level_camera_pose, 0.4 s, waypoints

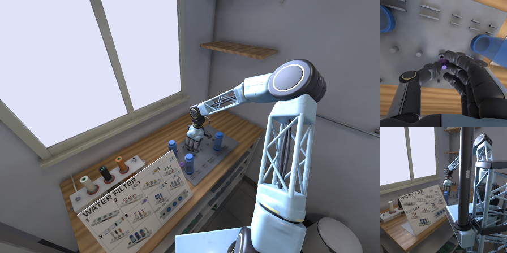R 33 726 650, -6 99 -8, -59 -10 -80, 10, tips 0 -17 175, 30 10 177, 0 17 178, -30 11 177. Base. Camera 1637, 0 64 77, 100 0 0
R508682413494599492441490420010t500500500i500500500m500500500r500500500 B500500500

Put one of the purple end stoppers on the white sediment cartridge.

R507672412494599492441490420000t500501500i500501500m500497499
